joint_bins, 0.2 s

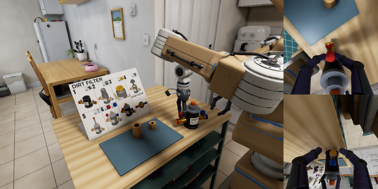R joints 87 48 -114 133 -33 -26 1, 331 -123 883, 23 53 -82, -92 40 0, 47, tips 0 -32 146, 0 32 147. L joints 105 2 -114 89 -67 13 -33, 408 82 906, 0 0 -100, 86 -50 0, 19, tips 0 17 145, 0 -19 146. Torso joints 512. Base. Camera -60 650 1362, 75 -51 -43, -58 -81 -4

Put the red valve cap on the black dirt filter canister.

128 128 128 128 128 128 128 95 128 128 128 128 128 128 126 128 127 127 129 127 127 9 128 128 128 128 128 128 128 128 128 128
